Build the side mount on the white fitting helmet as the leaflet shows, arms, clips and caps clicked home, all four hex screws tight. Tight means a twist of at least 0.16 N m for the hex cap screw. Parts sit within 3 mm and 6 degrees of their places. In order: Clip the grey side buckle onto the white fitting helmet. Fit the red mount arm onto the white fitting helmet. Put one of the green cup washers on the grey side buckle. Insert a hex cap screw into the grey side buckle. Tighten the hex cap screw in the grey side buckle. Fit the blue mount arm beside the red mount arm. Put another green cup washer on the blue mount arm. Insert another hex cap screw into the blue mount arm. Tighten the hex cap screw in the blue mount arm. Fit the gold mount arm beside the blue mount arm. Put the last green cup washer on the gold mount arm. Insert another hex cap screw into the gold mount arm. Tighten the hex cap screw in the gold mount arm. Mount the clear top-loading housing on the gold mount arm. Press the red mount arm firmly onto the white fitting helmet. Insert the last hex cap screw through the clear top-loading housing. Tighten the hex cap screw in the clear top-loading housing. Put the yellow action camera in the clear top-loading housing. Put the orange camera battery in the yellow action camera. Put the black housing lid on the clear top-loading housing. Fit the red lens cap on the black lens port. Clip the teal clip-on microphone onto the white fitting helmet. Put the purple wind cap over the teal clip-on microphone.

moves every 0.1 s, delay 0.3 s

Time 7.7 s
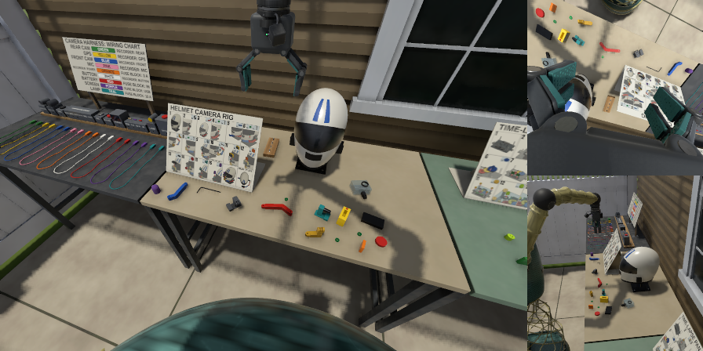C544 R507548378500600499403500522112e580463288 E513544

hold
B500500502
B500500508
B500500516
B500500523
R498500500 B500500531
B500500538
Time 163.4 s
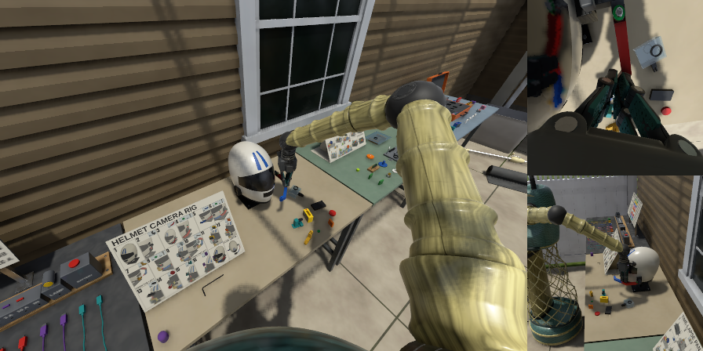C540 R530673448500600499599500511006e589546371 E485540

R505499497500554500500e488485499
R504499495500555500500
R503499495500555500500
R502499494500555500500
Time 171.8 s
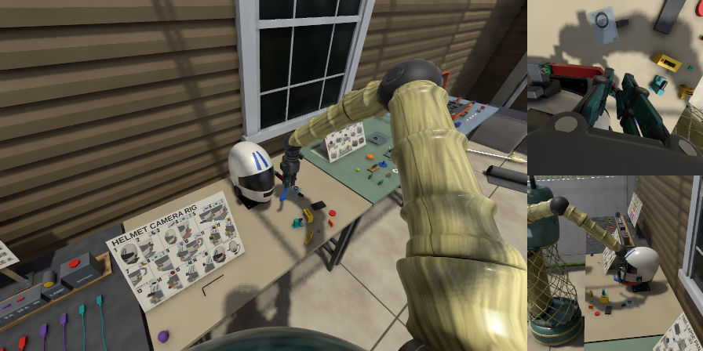C540 R534673446500600500549500413017e581535370 E485540

R493500501500449500500e512516501
R494500500501456500483e509512501
R497500500501483500500e503504500
R501499499500518500500
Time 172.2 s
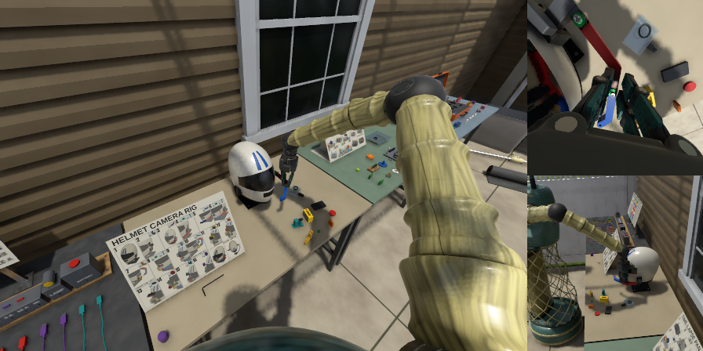C540 R531673448500600499598500478017e588543371 E485540

R504499499500540500500
R505499498500549500500e492487499
R505498496500552501500
R505499495500554501500
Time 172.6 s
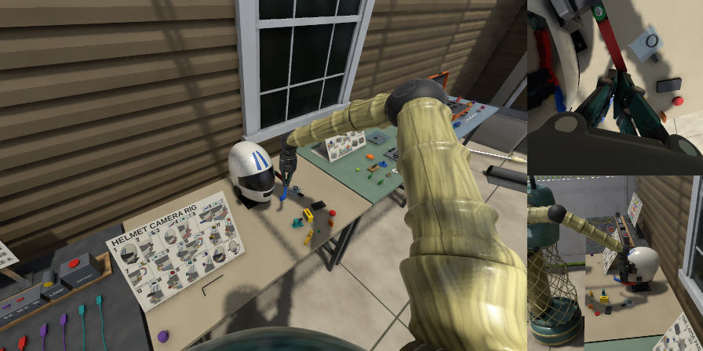C540 R531673448500600500599500483007e589544371 E485540

R504499495500555500500
R502498494500555500500
R500498493500555500500
R499499493500557500500e475483498
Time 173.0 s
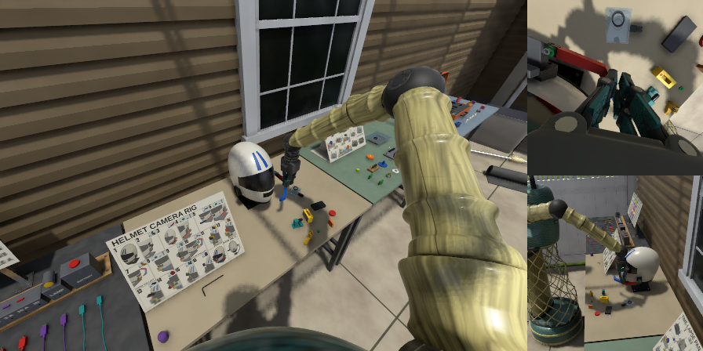C540 R533674446499600500557501418006e584538370 E485540

R498499493500558501500e473484498
R496498494500558501500e468483498
R495498495500557500500e463485498
R493498496500558500500e463488498
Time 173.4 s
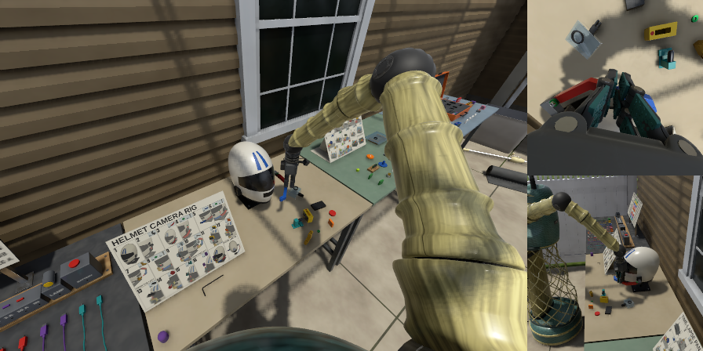C540 R534673443500600501475500403006e574530370 E485540

R492499497500559501500e461489497
R492499499501557501500e459492497
R492499500501557500500e460494496
R492498502501558500500
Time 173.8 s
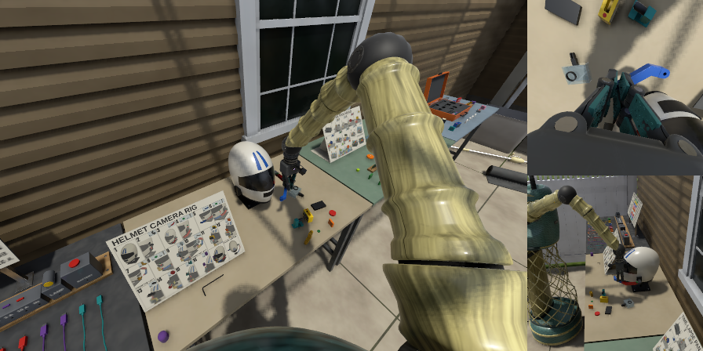C540 R532673441500600500409500458006e559523369 E485540

R493499503501555500500
R494499504501549500500
R495499504501537500500
R498499502501519500500
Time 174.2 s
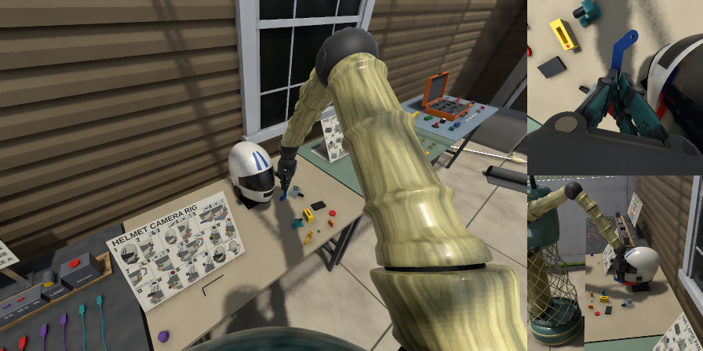C540 R529674441500600499410501543006e542521367 E485540

hold
hold
R501498499500483500510
R503498497500464500500
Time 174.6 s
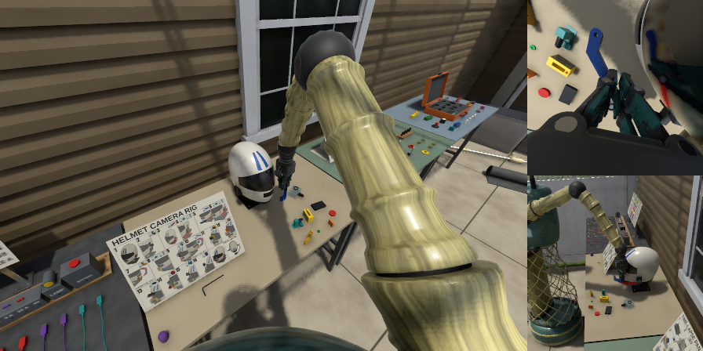C540 R528674442501600500436501577006e531522366 E485540

R505498497500452500500
R507499497500445499500
R507501498500443499500
R507501499499442500500
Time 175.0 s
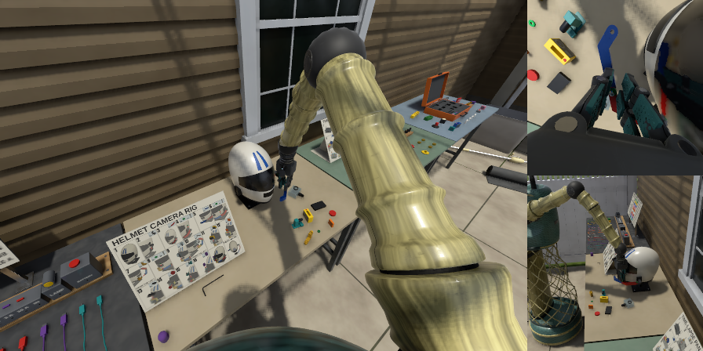C540 R529673441500600500414500550016e536521367 E485540

R507500501499443500500e546509504
R507500503500442499500
R505500504500443499500
R503500506500443500500
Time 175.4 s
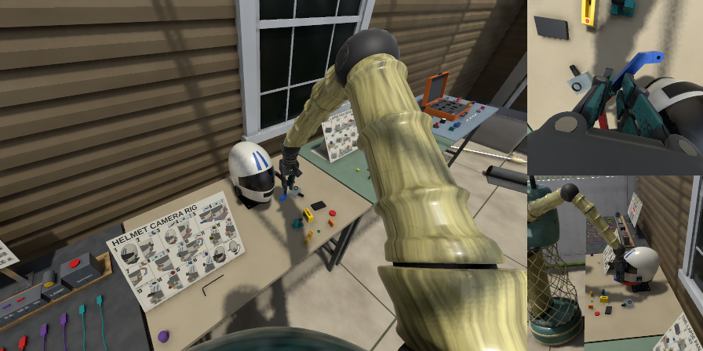C540 R532673441500600500406500466017e552522368 E485540

R502499507500442500500
R501499507500443500500
R500500506500444500500
R498500506500445500500
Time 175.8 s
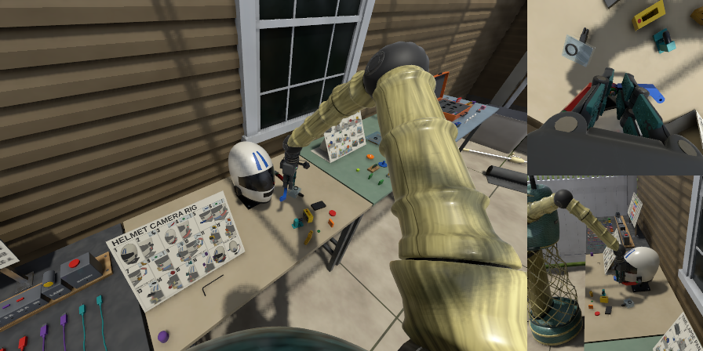C540 R534673443500600500467500406017e570527369 E485540

R496500506500445499500e522521502
R495500505500445499500
R494500503500445500500
R493500503500447500500
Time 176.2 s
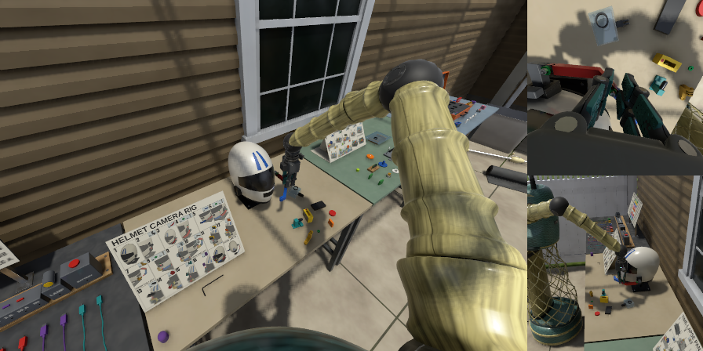C540 R534673446500600500549500413017e581535370 E485540

R493500501500451500500
R494500500500457500483
R497500499500480500500e506507500
R501500499500514500500
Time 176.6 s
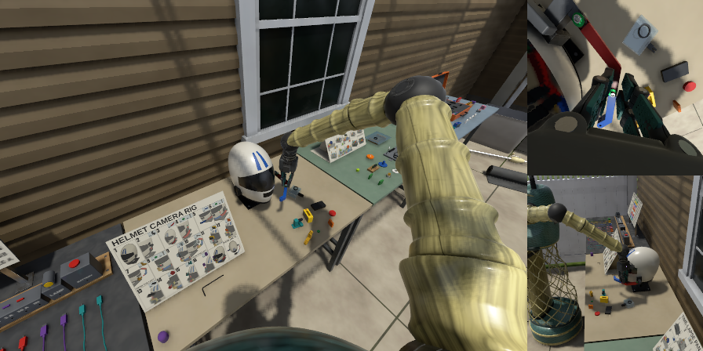C540 R531673448500600500597500477017e588543371 E485540

R504499499500538501500
R505499498500549501500
R505500496500552500500e490485498
R504499495500554500500e488484498
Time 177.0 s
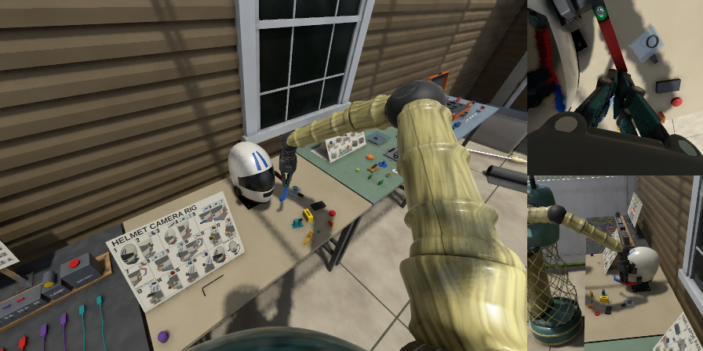C540 R531673448500600500599500486007e589545371 E485540

R504499494500555500500e484483499
R502499494500555500500
R501499493500555500500
R499499493499557500500
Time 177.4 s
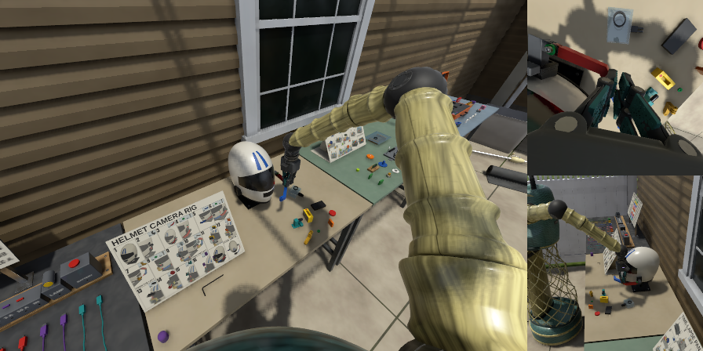C540 R533673447499600501558501419007e585538370 E485540

R498499493499557500500
R496499494500557500500
R495499494500557500500
R494499496500558501500e466488498
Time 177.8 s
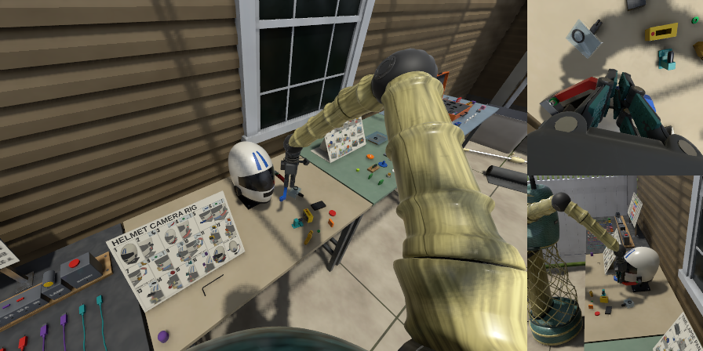C540 R534673444500600500477500403007e575530370 E485540

R493499497500558501500e465490498
R492499498500558500500e462492497
R492499500500558500500
R492499502501558500500
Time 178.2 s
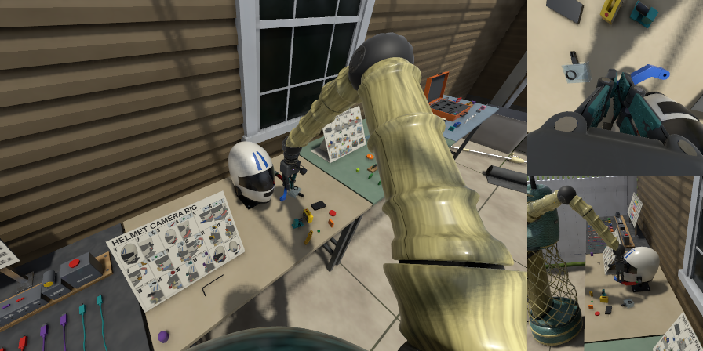C540 R532673441500600500410500456007e560524369 E485540

R492499503501555500500
R494499504501548501500
R496499504501538501500
R498499502501520500500
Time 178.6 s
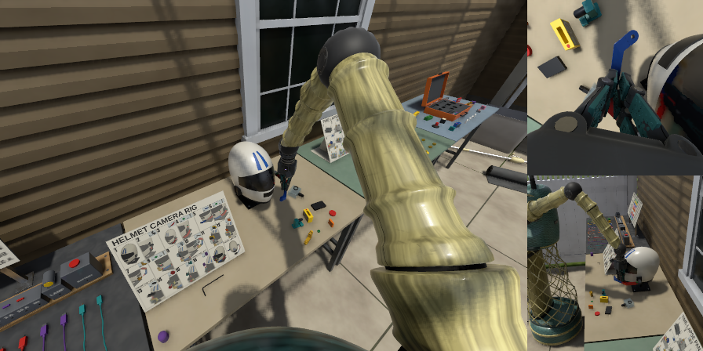C540 R529673441501600499409501542007e543521368 E485540

R499499501
hold
hold
R501499499500483500510
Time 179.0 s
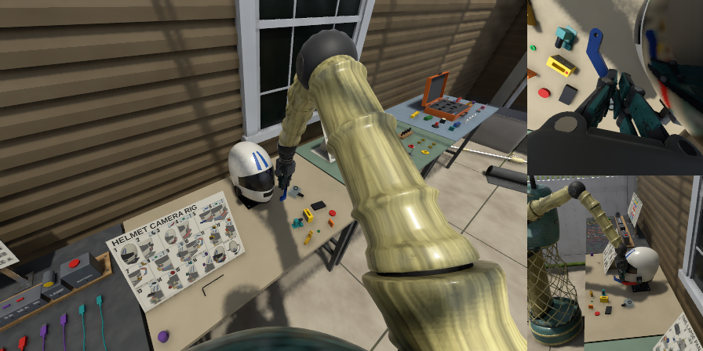C540 R528673442501600500436501577007e532522366 E485540

R503499497500464500509
R505499497500452500500
R507499497500445500500
R507500498500442500500
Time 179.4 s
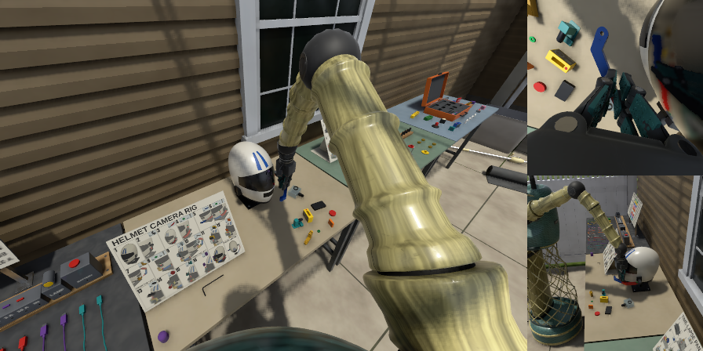C540 R528673442501600500424501565014e534522367 E485540

R507500499500442499500e544504503
R507500501500442499500e543508503
R507500503499443500500
R505500505499442500500
